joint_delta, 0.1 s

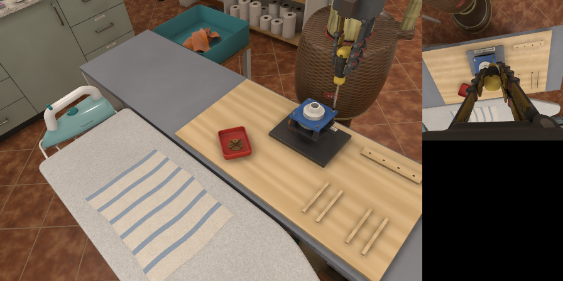R joints -2 -7 24 100 1 62 29, 503 21 289, 1 1 -100, 46 89 1, 31. Torso joints 243. Camera 1192 33 747, -56 -35 -75, -41 90 -12

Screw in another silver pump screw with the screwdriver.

R496504500499491507828490
